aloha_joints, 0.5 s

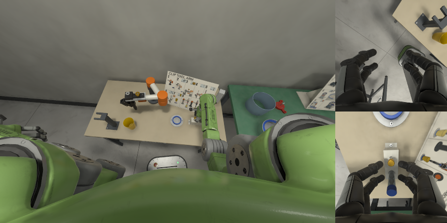R joints 13 -23 61 47 32 -103 29, 438 -278 834, 0 0 -100, 98 -18 0, 32, tips 19 -25 146, 18 24 146, -18 24 147, -18 -24 146. L joints 66 -1 82 37 105 165 155, 267 616 1119, 0 0 -100, 44 -90 0, 65, tips 18 40 146, 18 -40 146, -18 -40 146, -18 40 146. Torso joints 829. Base. Camera 95 -4 1655, 45 -4 -89, -9 -100 0
[1.156, -0.010, 1.435, 0.643, 1.839, 2.873, 2.711, 0.51, 0.018, 0.040, 0.146, 0.018, -0.040, 0.146, -0.018, -0.040, 0.146, -0.018, 0.040, 0.146, 0.224, -0.404, 1.066, 0.817, 0.558, -1.789, 0.510, 0.25, 0.019, -0.025, 0.146, 0.018, 0.024, 0.146, -0.018, 0.024, 0.147, -0.018, -0.024, 0.146, 0.829, 0.000, 0.000, 0.000]

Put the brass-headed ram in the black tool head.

[1.156, -0.010, 1.435, 0.643, 1.839, 2.873, 2.711, 0.52, 0.018, 0.041, 0.146, 0.018, -0.041, 0.146, -0.018, -0.041, 0.146, -0.018, 0.041, 0.147, 0.224, -0.390, 1.041, 0.809, 0.543, -1.756, 0.495, 0.24, 0.019, -0.022, 0.146, 0.018, 0.021, 0.146, -0.018, 0.022, 0.147, -0.018, -0.022, 0.146, 0.829, 0.000, 0.000, 0.000]
